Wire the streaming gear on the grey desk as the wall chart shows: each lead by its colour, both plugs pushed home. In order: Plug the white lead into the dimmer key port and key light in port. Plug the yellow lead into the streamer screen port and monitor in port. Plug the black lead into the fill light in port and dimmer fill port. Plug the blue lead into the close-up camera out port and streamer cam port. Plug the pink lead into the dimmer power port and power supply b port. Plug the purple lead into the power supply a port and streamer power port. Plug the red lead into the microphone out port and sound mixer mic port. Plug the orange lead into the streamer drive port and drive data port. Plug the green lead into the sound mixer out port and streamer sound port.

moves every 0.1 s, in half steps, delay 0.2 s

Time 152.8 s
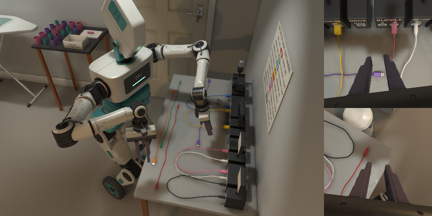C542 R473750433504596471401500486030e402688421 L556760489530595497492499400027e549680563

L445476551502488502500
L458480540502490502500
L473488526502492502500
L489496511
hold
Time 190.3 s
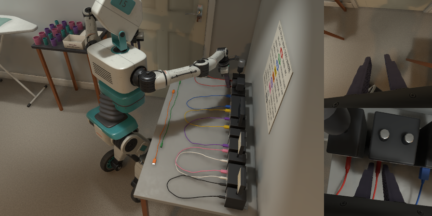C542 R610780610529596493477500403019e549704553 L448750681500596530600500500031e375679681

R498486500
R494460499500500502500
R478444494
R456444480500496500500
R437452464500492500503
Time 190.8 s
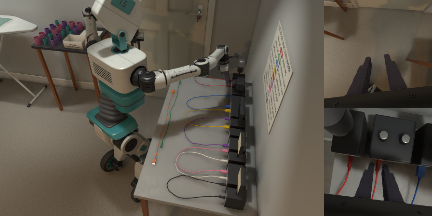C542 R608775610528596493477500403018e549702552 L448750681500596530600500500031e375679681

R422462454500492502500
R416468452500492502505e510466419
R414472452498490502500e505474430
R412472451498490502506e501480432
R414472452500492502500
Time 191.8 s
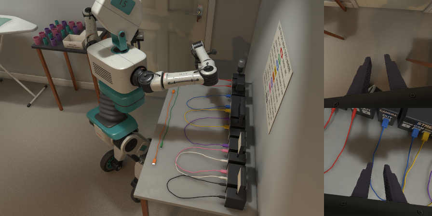C542 R565755587530596499494501400029e553688514 L448750681500596530600500500031e375679681

R443482466498494502500
R464488478
R485496491
R498500500500500502500
hold
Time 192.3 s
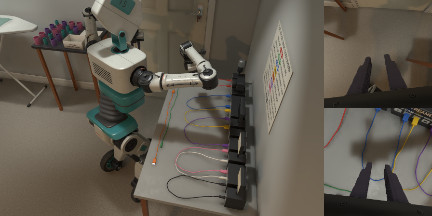C542 R550749578530595500499500400029e551687506 L448750681500596530600500500031e375679681

hold
B500500498
B500500491
B499500481
B498500471
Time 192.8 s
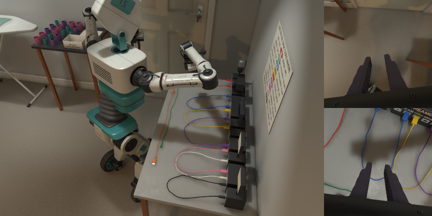C542 R550749578529596500499500400029e551687506 L448750681501596530600500499031e376679681

R500500498 B498500462
L502500500 B498500454
R500500498 B497500447
L502500498 B496500440
R498500498 B496500433
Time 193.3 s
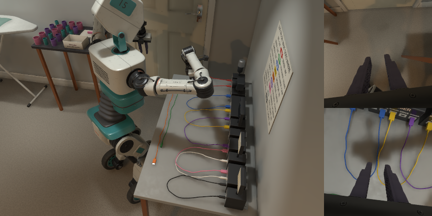C542 R551750559529596496485500401029e544687490 L465750676505596529599500485031e390679686

B497501428
B497501425
R500500500 B496500423
B495500421
B496500421
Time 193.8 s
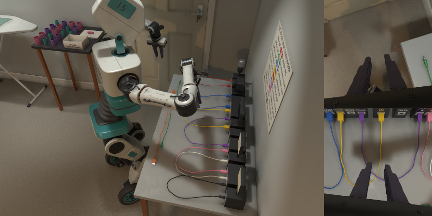C542 R545750524527596488459500409029e520687461 L494750660512596527591500459031e424679689

B496500422
B496500424
B496500428
B496501433
B497501439
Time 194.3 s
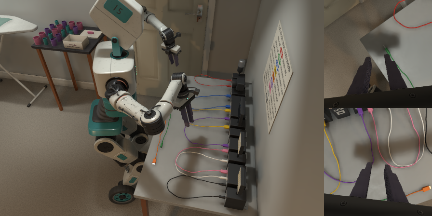C542 R528750489522596481434500425029e485687435 L519750634519596522575500434031e461679682

B497500445
B498500453
R500500500 B498500461
L500500502 B499500470
R502500502 B499500480
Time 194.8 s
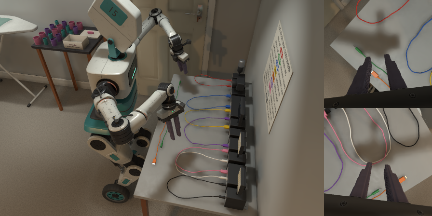C542 R510750468517596477420500441029e455687424 L532750611524595518560500420031e487679670

L500500502 B499500489
R502500502
hold
L500500500
hold
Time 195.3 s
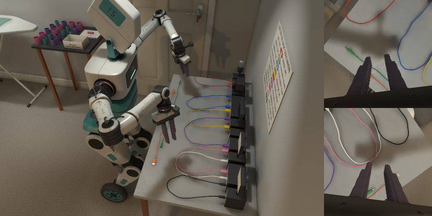C542 R505750463516596476416500445029e446687422 L534750606525595516555500417031e494679666

hold
R492506499500508500500 L492506501500492500500
R482512498500518500500 L484512500500482500500
R472518497500528500500 L476518502500474500500
R468522497500532500500 L470522503500468500500
R468524497500534500500 L468522503500466500500
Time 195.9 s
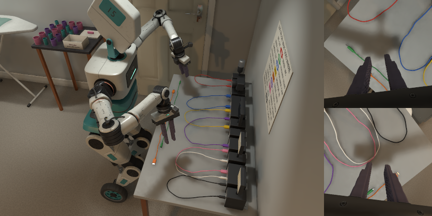C542 R503751463514596475413500451029e446687422 L533751606524595518560500420031e495679665

R466524497500536500500 L470522501500466502500
R466524495500536500500 L470522501500464502500
R466522497500534500500 L468524503500464500497
R466522497500534500500 L468524503500466500500e509498489
R466524497500534502500 L470522501500466500500
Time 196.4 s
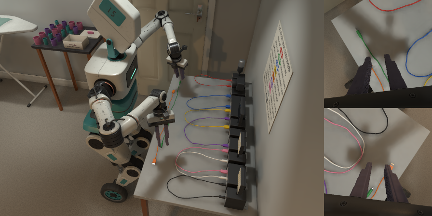C542 R494757462506596471402500482029e445690422 L524757606517596524583500444031e498679662

R466526497500534502500 L470524501500466500500
R468532497500532500500 L470532501498468502500
R474546498500526500500e494514495 L476548502498476502500
R482560498500518500500e500516498 L484560500500482500500
R492560499502510500500 L492558499
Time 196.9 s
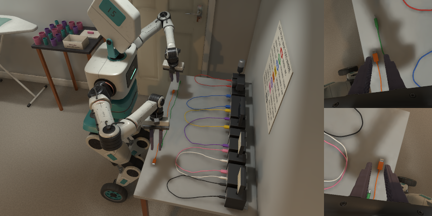C542 R485765462496596471401500514029e444693421 L516765607508596528596500473028e500681660

R498548500 L498546500
R500526502 L500526500
hold
hold
hold
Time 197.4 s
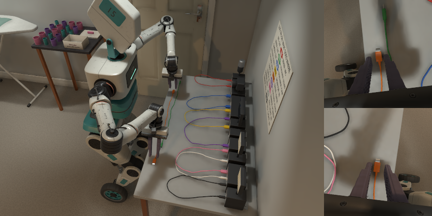C542 R483778461493596472403500523029e445697420 L513778607505596529598500481028e504686657

R502516500 L502516502
R502534502498500500500 L501534506500498500500
R502540504 L501540506e506512497
R502536502 L502534502
R500532500 L500530500
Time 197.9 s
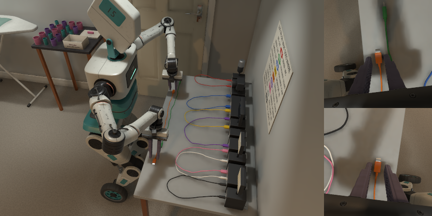C542 R483783462493595471403500523029e446699421 L514783608505596529598500482028e505688658

R498526500 L498526500e504524502
R500514500 L500516500
hold
hold
R500502500500498500471 L502502500498500500473
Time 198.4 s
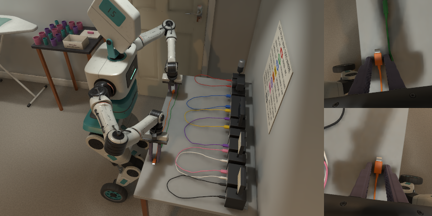C542 R483789462493595471403500523029e448702422 L513789608505596529598500482028e506693656

hold
R500502500500500500500 L502502500500500500500
hold
hold
hold
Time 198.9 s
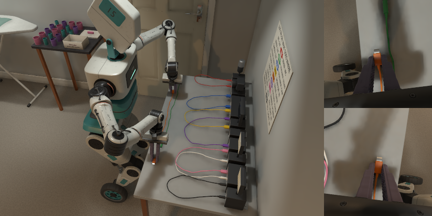C542 R483789462493596471403500522016e448702422 L514789608505596528598501482016e506693657

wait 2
R501478506500498500500 L499478492500502500500
R505454515500496500500 L498452484500504500500
R508438523500492500500e512468505 L496436476500508500500
R510436525500486500500 L501436470500514500500
R518444526500476500500 L505446466502524500500
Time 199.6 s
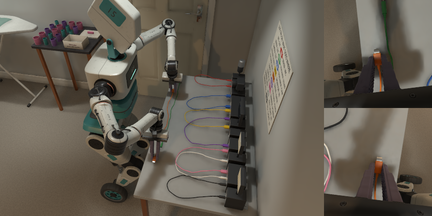C542 R483784464494596471402500521016e448700422 L513784606506596528598500480016e506690657

R522456526500470502500 L509456465502530500500e513470473
R524464524500468502500 L511464465500534500500e508470477
R526466525500466500500 L513466465500534500500
R526468525500466498500 L511468465500534500500
R524468524500466500500 L514466463500534500500
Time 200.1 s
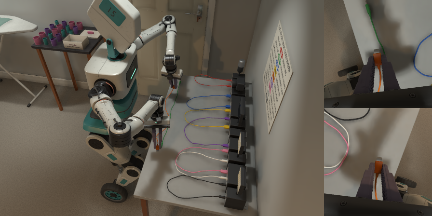C542 R488770471500596471400500498016e454692425 L515770597512596527591500458016e508682651

R524466522500466500500 L513466465500534500500
R526466523500466500500 L513466465498534500500
R526468525500466500500 L511468465498534500500
R526466525500468500500 L511468465500534500500
R524466524500468500500 L513466465500534500500
